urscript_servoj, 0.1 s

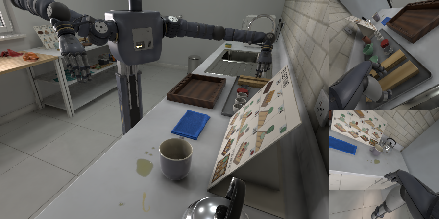R joints 34 123 -31 129 100 -45 26, 388 -412 1125, 0 0 -100, 100 0 0, 96, tips 15 -12 123, 21 106 124, 4 106 125, -13 107 122, -28 104 102. L joints 63 70 -58 44 116 -87 -89, 494 594 960, 0 0 -100, -50 86 0, 48, tips 15 -17 124, 24 -79 125, 6 -80 125, -10 -40 66, -21 -39 59. Torso joints 716. Base. Camera 1137 -576 1364, -71 51 -48, 58 82 0
servoj([0.5981, 2.1498, -0.5366, 2.2541, 1.7531, -0.7833, 0.4574]) # right
rq_move(0) # right
set_thumb([0.015, -0.012, 0.123]) # right
set_index([0.021, 0.106, 0.124]) # right
set_middle([0.004, 0.106, 0.125]) # right
set_ring([-0.013, 0.107, 0.122]) # right
set_little([-0.028, 0.104, 0.102]) # right
servoj([1.1061, 1.2226, -1.0182, 0.7718, 2.0324, -1.5233, -1.5595]) # left
rq_move(128) # left
set_thumb([0.015, -0.017, 0.124]) # left
set_index([0.024, -0.079, 0.125]) # left
set_middle([0.006, -0.080, 0.125]) # left
set_ring([-0.010, -0.040, 0.066]) # left
set_little([-0.021, -0.039, 0.059]) # left
set_torso([0.716])
set_base([0.000, 0.000, 0.0000])

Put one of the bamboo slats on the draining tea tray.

servoj([0.5972, 2.1494, -0.5357, 2.2539, 1.7531, -0.7838, 0.4577]) # right
servoj([1.1039, 1.2257, -1.0190, 0.7797, 2.0309, -1.5184, -1.5570]) # left
rq_move(111) # left
set_thumb([0.015, -0.012, 0.124]) # left
set_index([0.024, -0.081, 0.125]) # left
set_middle([0.007, -0.081, 0.125]) # left
set_base([0.000, 0.000, -0.0006])
